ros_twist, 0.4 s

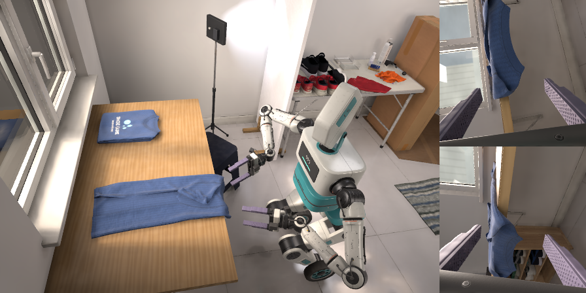R 478 -134 737, 91 37 -16, -18 0 -98, 110. L 466 122 733, 91 -40 -14, -14 3 -99, 110. Base. Camera 791 898 1951, -16 -72 -68, -98 18 5

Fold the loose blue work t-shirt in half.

right_twist: {linear: {x: 0.000, y: 0.000, z: 0.000}, angular: {x: 0.00, y: 0.00, z: 0.00}}
right_gripper: {position: 0.110}
left_twist: {linear: {x: 0.023, y: 0.012, z: -0.002}, angular: {x: -0.05, y: 0.06, z: 0.07}}
left_gripper: {position: 0.110}
cmd_vel: {linear: {x: 0.000, y: 0.000}, angular: {z: 0.000}}
